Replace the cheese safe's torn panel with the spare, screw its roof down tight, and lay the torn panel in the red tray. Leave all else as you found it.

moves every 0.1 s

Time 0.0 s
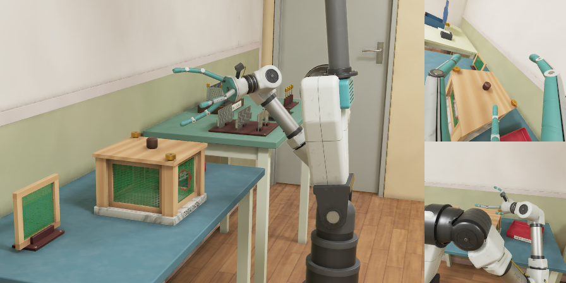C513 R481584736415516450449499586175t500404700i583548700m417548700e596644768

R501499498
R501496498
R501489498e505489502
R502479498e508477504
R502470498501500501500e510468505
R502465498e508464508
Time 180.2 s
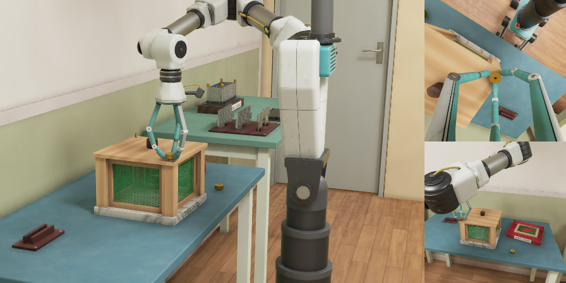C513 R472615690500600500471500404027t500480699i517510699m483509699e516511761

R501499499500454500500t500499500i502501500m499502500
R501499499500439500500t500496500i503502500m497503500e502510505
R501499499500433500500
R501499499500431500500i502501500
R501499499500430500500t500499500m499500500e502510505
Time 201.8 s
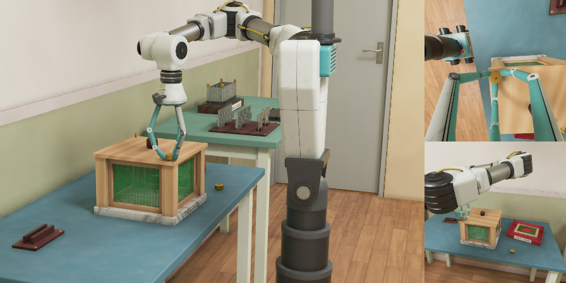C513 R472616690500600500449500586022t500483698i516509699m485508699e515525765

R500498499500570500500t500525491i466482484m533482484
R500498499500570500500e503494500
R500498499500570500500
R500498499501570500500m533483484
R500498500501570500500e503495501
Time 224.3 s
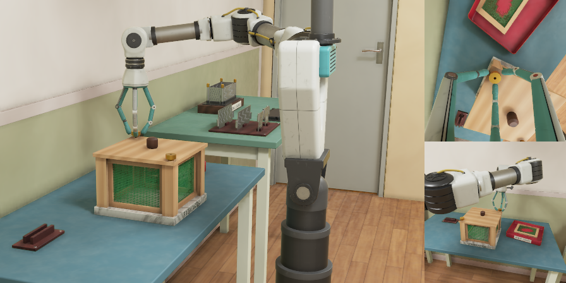C513 R439615761500600500594500467036t500476699i521512699m479512699e527531773

R501498499500429501500e501503501
R501498498500429501500
R501498498500429500500
R501499498500430500500
R500499499500430500500
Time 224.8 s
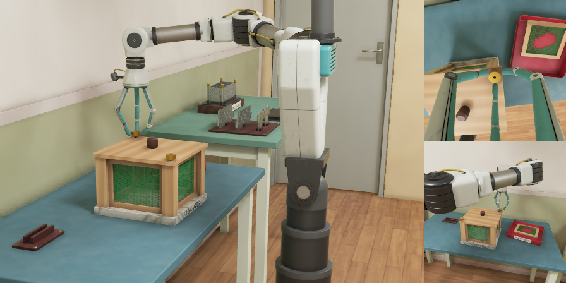C513 R439615760500600500577500564036t500476699i521512699m479512699e527532773

R500499499500430500500e500503500
R501498499500429500500
R501498498500429500500
R500498498500429500500
R501498498500430500500e500504500
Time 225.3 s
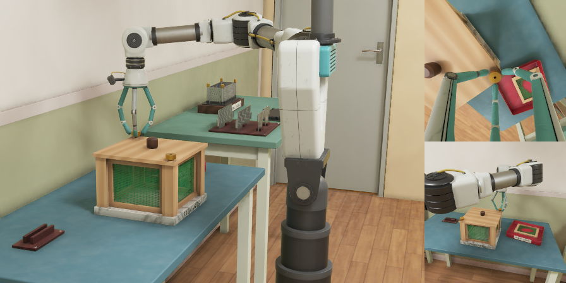C513 R439615761500600500486500599036t500476699i521512699m479512699e527533773

R501499499500430500500
R501498499500430500500
R501499499500429500500e500502501
R501499499500433500500
R501498498500452500500
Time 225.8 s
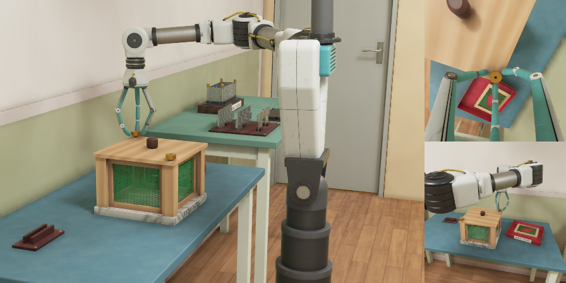C513 R439615761500600500409500540036t500476699i521512699m479512699e528534774

R501498498
hold
hold
hold
hold
Rt500504500i496498500m503498500
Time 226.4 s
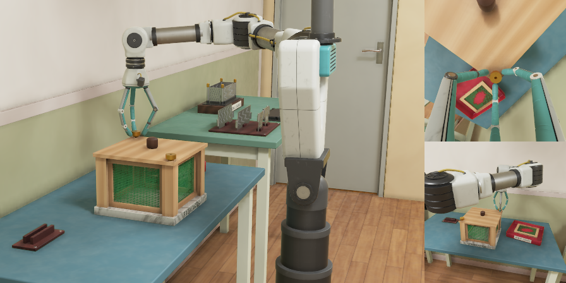C513 R439615760500600500402500519036t500476699i521512699m479512699e528534774

R501499499500502500500
R501499499500503500500i496498500
R501499499500506500500t500504501i496498501m503498501
R500498499500512500500i500501500m503498500
R500498499501522500500t500504500i500501500m504498500
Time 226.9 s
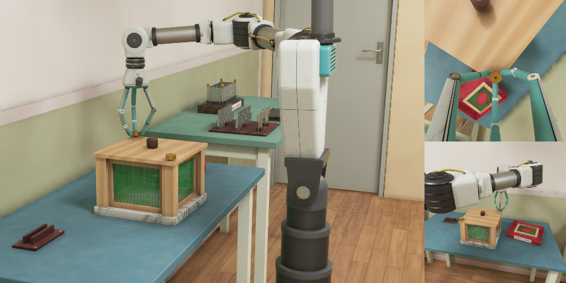C513 R439615761500600500404500528027t500481700i518510700m483509699e528534774

R500499499501538500500t500499499m504498500
R500499498500552500500m504498500
R500499498500562501500t500506498i494496498m504498498
R501499498500566500500t500515496i485491495m512492495e501498500
R501499498500568500500t500518495i481489493m517488492
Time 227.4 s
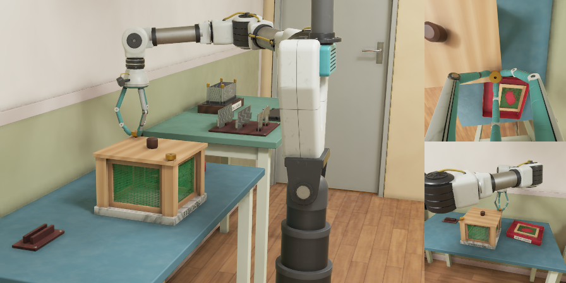C513 R439615761500600500453500588024t500482699i516510699m486510699e527534773

R501498498500569500500t500515496i484491494m515488494
R501498499501569500500m515487493e501498500
R501498499501569500500t500515496i485490494m516487493
R501498499501568500500t500516495i484490494m516487493
R500498499500568501500e500497499
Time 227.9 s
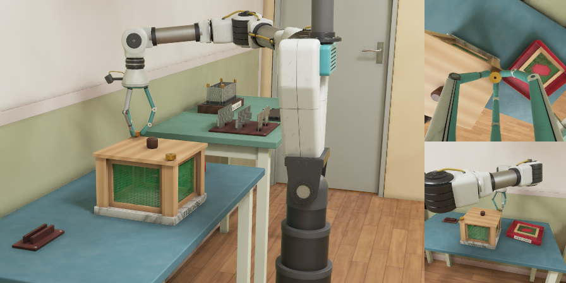C513 R439615760500600500548500588023t500482699i515510699m486510699e527533773

R500498499500568501500t500517495i483489494m517486493
R501498499500569500500t500518494i482489493m518485492
R501498499500569500500t500520493i480487491m521484490
R501498499501569500500t500521493i479486491m522483490
R501498499501569500500e499497499
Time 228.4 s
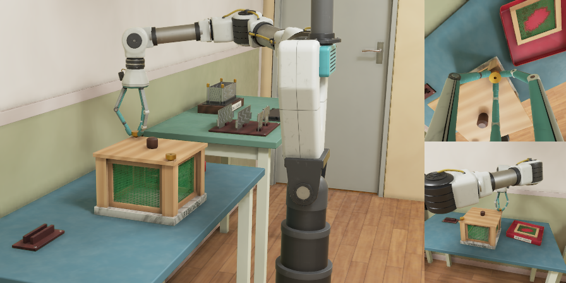C513 R439615760500600500600500507022t500482699i514510699m486510699e527532773

R501498499501569500500
R501498500500568500500
R501498500500568500500
R501498500500568500500e499497499
R501498500500569500500
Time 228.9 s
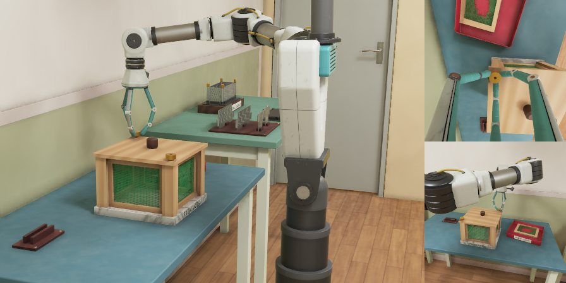C513 R439615760500600500561500421022t500482699i514510699m486510699e527531773

R501498500500569500500
R501498500500569500500
R501498500500569500500e500496499
R502498499501569500500
R502498499501569500500
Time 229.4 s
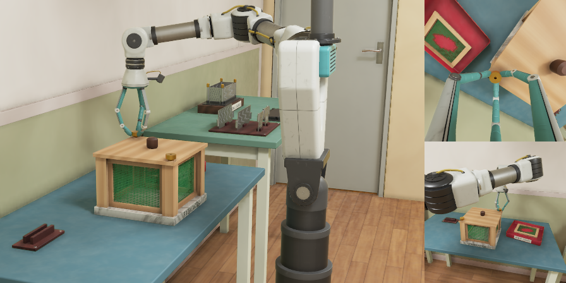C513 R439615760500600500466500406022t500483699i514511699m486510699e527529772

R502498499500568500500
R502498499500568500500
R502498499500565500500e499497499
R501498499500547500500
hold
